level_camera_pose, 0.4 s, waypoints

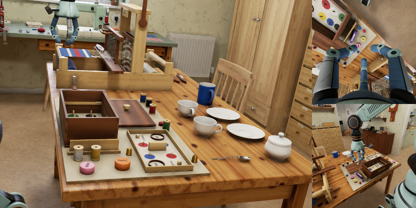R -323 247 1401, 0 100 0, -46 0 89, 38, tips 0 -27 147, 23 13 146, -23 13 146. Base. Camera 524, 4 31 95, 99 -12 0
R419562600500600500454500589038t500500500i500500500m500500500 B500500500

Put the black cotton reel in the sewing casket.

R419584600500600500454500589038i500500501m500500501
